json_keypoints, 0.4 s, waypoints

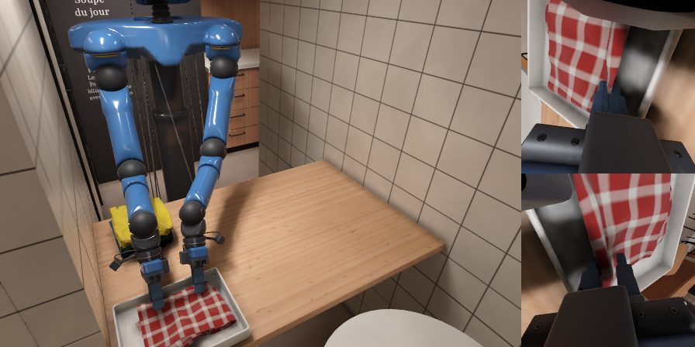R 755 -201 47, 55 -2 -84, 83 15 54, 24. L 735 -81 31, 59 -12 -80, -80 -15 -58, 4. Base. Camera 1406 -163 829, -79 33 -52, 38 93 1
{"right": {"points": [688.8, -198.3, 147.0, 736.3, -204.0, 34.7, 773.0, -197.4, 58.6]}, "left": {"points": [663.8, -67.0, 127.1, 725.3, -82.8, 24.5, 744.7, -79.1, 38.4]}, "base": [0.0, 0.0, 0.000]}

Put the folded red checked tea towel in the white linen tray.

{"right": {"points": [703.3, -197.1, 139.4, 750.0, -203.2, 26.8, 786.7, -195.6, 50.3]}, "left": {"points": [664.2, -67.0, 126.8, 727.1, -82.4, 25.3, 743.2, -79.4, 36.7]}, "base": [0.0, -0.1, 0.000]}
